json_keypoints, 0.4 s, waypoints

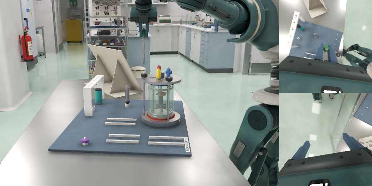R 407 -88 378, 0 0 -100, 0 100 0, 110. L 358 460 377, 40 -25 -88, -55 -84 -1, 15. Base. Camera -744 1142 474, 83 -49 -27, -51 -86 0
{"right": {"points": [407.2, -88.3, 498.0, 407.1, -153.3, 378.0, 407.2, -23.3, 378.0]}, "left": {"points": [309.7, 490.0, 482.8, 348.0, 445.2, 376.8, 367.1, 474.4, 377.1]}, "base": [0.0, 0.0, 0.000]}

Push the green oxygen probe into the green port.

{"right": {"points": [407.1, -88.3, 498.0, 407.1, -153.3, 378.0, 407.2, -23.3, 378.0]}, "left": {"points": [210.9, 467.6, 500.1, 231.6, 414.2, 394.2, 248.8, 424.5, 394.3]}, "base": [-0.1, 0.1, 0.000]}
